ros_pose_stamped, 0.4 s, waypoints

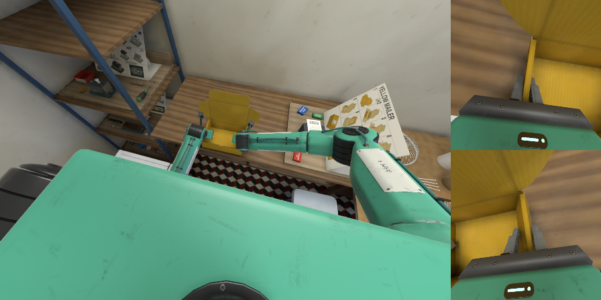R 597 40 42, 58 5 -82, 1 -100 -5, 28. L 596 261 26, 56 4 -82, 1 -100 -4, 13. Base. Head 15 61. Camera 116 17 777, 46 12 -88, 26 -97 0
right_pose: {position: {x: 0.5969, y: 0.0400, z: 0.0422}, orientation: {x: -0.953, y: 0.004, z: -0.303, w: 0.026}}
right_gripper: {position: 0.0278}
left_pose: {position: {x: 0.5956, y: 0.2609, z: 0.0260}, orientation: {x: -0.955, y: 0.000, z: -0.295, w: 0.021}}
left_gripper: {position: 0.0131}
base: {forward: 0.0000, left: 0.0000, turn_left: 0.000}
head: {pan: 0.260, tilt: 1.069}

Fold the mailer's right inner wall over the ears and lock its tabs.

right_pose: {position: {x: 0.5974, y: 0.0326, z: 0.0430}, orientation: {x: -0.953, y: -0.003, z: -0.303, w: -0.001}}
right_gripper: {position: 0.0148}
left_pose: {position: {x: 0.5959, y: 0.2594, z: 0.0207}, orientation: {x: -0.954, y: -0.002, z: -0.300, w: 0.021}}
left_gripper: {position: 0.0127}
head: {pan: 0.260, tilt: 1.068}
